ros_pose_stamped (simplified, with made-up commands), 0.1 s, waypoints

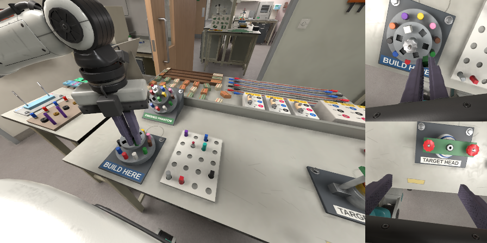R 337 -324 203, 0 0 -100, 0 -100 0, 128. L 301 239 106, 0 -1 -100, 49 -87 1, 10. Base. Head 21 43. Camera 147 30 381, 68 27 -68, 36 -93 0
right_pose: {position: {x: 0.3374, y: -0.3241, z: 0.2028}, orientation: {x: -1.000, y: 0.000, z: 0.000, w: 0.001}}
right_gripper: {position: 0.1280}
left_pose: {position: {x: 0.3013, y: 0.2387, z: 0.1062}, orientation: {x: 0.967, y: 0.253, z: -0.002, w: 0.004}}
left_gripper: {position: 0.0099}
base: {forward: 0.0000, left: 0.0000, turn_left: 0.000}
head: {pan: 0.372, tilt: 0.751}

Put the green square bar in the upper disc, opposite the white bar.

right_pose: {position: {x: 0.3384, y: -0.3242, z: 0.2026}, orientation: {x: -1.000, y: 0.000, z: 0.000, w: 0.000}}
left_pose: {position: {x: 0.2997, y: 0.2565, z: 0.1052}, orientation: {x: 0.960, y: 0.281, z: -0.002, w: 0.000}}
left_gripper: {position: 0.0000}
base: {forward: 0.0003, left: 0.0000, turn_left: 0.000}
head: {pan: 0.378, tilt: 0.749}
